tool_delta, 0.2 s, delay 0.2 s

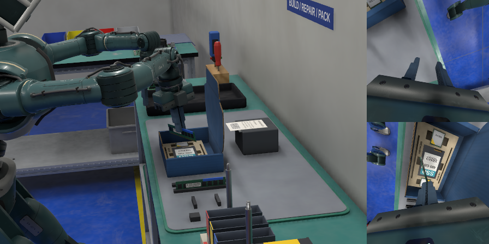R -42 559 1671, 14 99 6, 80 -14 58, 3. L -137 567 1966, -2 100 1, -88 -2 48, 42. Base. Camera 684, -2 31 95, 100 6 0

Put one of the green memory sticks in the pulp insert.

R507541512496496535501 B500500500
